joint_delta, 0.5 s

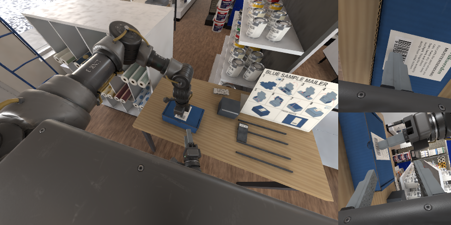R joints -3 14 -86 123 69 -13 -105, 340 -2 143, 93 34 -13, 14 -1 99, 60. L joints 91 9 -117 99 -59 -2 83, 470 60 96, -1 -8 -100, 99 -12 0, 0. Torso joints 827. Base. Camera 116 22 688, 50 17 -85, 31 -95 0

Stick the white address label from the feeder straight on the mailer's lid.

R501501500498499500503500 L581601514595475544491541 T501 B500500500
